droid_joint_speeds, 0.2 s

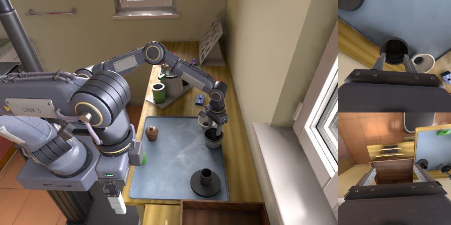R joints 46 7 37 71 -24 99 -14, 389 -420 478, 0 0 -100, 0 100 0, 110. L joints -4 71 10 49 -32 66 56, 649 116 111, 0 0 -100, -57 82 0, 51. Torso joints 575. Base. Camera 519 -694 909, -8 76 -65, 100 7 -5

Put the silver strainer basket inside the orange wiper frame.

[0.00, 0.00, 0.00, 0.00, 0.00, 0.00, 0.00, 0.00, 0.01, -0.01, 0.00, 0.01, 0.00, -0.01, -0.01, 0.54, 0.000, 0.000, 0.000, 0.00]
